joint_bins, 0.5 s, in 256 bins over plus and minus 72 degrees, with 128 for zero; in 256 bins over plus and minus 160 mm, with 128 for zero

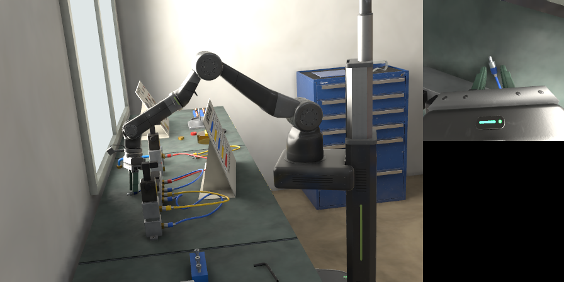R joints -28 65 52 13 57 -21, 677 310 27, 2 22 -97, 68 -72 -15, 30. Torso joints 504. Base. Camera -164 1883 678, 30 -92 -27, -95 -29 -8

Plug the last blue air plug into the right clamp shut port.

128 130 127 129 127 127 0 128 128 128 128
